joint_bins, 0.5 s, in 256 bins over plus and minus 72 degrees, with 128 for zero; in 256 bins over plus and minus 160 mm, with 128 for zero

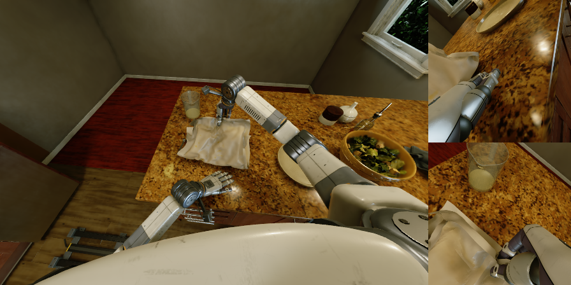R joints 54 22 -47 80 44 -89 48, 623 -115 1083, -32 19 -93, 94 -8 -34, 0, tips 14 42 126, 19 54 127, 3 49 126, -13 47 122, -28 49 109. L joints 1 16 -48 114 -160 62 167, 332 -49 923, 4 -6 -100, -46 88 -7, 30, tips 56 -104 74, 27 -144 97, 4 -154 102, -18 -145 97, -40 -123 85. Torso joints 894. Base. Head -9 53. Camera 122 -12 1597, 59 -9 -80, -16 -99 0

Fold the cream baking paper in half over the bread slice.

128 128 128 128 128 128 128 0 128 128 128 128 128 128 128 128 128 128 128 128 128 128 128 147 134 124 124 165 128 96 78 128 128 128 128 128 128 128 128 128 128 128 128 128 128 128 128 128 128 128 128 128
